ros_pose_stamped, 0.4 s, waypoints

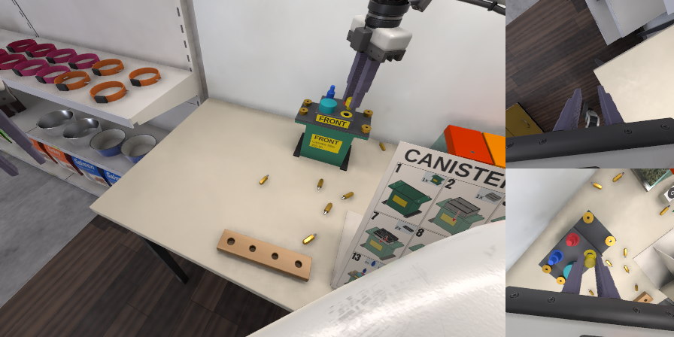R 499 -454 216, 1 0 -100, -99 16 -1, 23. L 586 273 198, 0 0 -100, 36 -93 0, 34. Base. Head -23 49. Camera 142 -30 511, 61 -26 -75, -39 -92 0
right_pose: {position: {x: 0.4992, y: -0.4540, z: 0.2158}, orientation: {x: -0.647, y: 0.763, z: -0.002, w: 0.002}}
right_gripper: {position: 0.0226}
left_pose: {position: {x: 0.5864, y: 0.2733, z: 0.1981}, orientation: {x: 0.983, y: 0.183, z: 0.000, w: 0.000}}
left_gripper: {position: 0.0342}
base: {forward: 0.0000, left: 0.0000, turn_left: 0.000}
head: {pan: -0.399, tilt: 0.849}

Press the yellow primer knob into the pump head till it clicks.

right_pose: {position: {x: 0.4997, y: -0.4531, z: 0.1961}, orientation: {x: -0.647, y: 0.763, z: -0.002, w: 0.002}}
right_gripper: {position: 0.0000}
left_pose: {position: {x: 0.5865, y: 0.2732, z: 0.1980}, orientation: {x: 0.983, y: 0.183, z: 0.000, w: 0.000}}
base: {forward: -0.0001, left: 0.0000, turn_left: 0.000}
